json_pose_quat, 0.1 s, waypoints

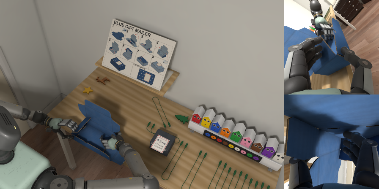R 562 -82 820, 35 77 -53, -93 34 -12, 55, tips 0 -37 145, 23 36 146, 0 36 146, -23 36 146. L 449 101 858, 19 -96 -20, -51 7 -86, 45, tips 0 32 145, 23 -30 147, 0 -31 146, -23 -32 147. Base. Camera -123 -682 2243, 57 32 -75, 52 -85 3
{"right": {"position": [0.562, -0.082, 0.820], "rotation": [0.424, -0.525, 0.700, 0.234], "gripper": 0.055, "thumb": [0.000, -0.037, 0.145], "index": [0.023, 0.036, 0.146], "middle": [0.000, 0.036, 0.146], "ring": [-0.023, 0.036, 0.146]}, "left": {"position": [0.449, 0.101, 0.858], "rotation": [0.095, 0.265, -0.727, 0.626], "gripper": 0.045, "thumb": [0.000, 0.032, 0.145], "index": [0.023, -0.030, 0.147], "middle": [0.000, -0.031, 0.146], "ring": [-0.023, -0.032, 0.147]}, "base": [0.000, 0.000, 0.000]}

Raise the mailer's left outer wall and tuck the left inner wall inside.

{"right": {"position": [0.558, -0.082, 0.803], "rotation": [0.424, -0.527, 0.702, 0.225], "gripper": 0.053, "thumb": [0.000, -0.034, 0.145], "index": [0.023, 0.048, 0.148], "middle": [0.000, 0.035, 0.146]}, "left": {"position": [0.451, 0.100, 0.856], "rotation": [0.096, 0.267, -0.727, 0.626], "index": [0.023, -0.030, 0.146], "ring": [-0.023, -0.029, 0.148]}}
